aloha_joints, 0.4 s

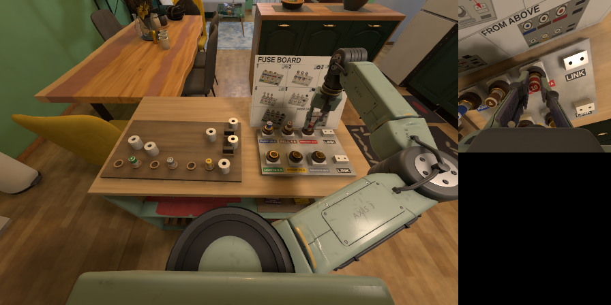R joints 73 97 -84 76 -85 98 -154, 723 -341 85, 0 0 -100, -38 -92 0, 20. Torso joints 597. Base. Head 1 53. Camera 230 1 538, 60 1 -80, 1 -100 0
[1.269, 1.687, -1.464, 1.326, -1.482, 1.703, -2.681, 0.17, 0.597, 0.000, 0.000, 0.000, 0.014, 0.932]

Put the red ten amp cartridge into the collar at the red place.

[1.269, 1.687, -1.465, 1.326, -1.482, 1.703, -2.681, 0.30, 0.597, 0.000, 0.000, 0.000, 0.014, 0.931]
